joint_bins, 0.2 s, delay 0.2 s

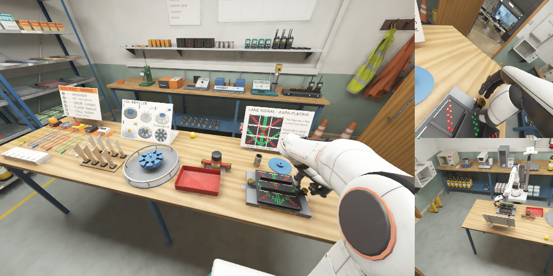R joints 6 3 120 -67 72 85, 505 -189 75, -2 -5 -100, 6 -100 5, 40, tips 21 36 177, 34 97 178, 9 97 178, -14 57 93, -31 55 85. Torso joints 453. Base. Camera 26 176 656, 79 18 -59, 23 -97 0

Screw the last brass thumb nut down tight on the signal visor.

139 118 138 143 94 101 33 128 130 127 128 125 128 128 130 127 128 128 128 128 128 128 128 128 128 128
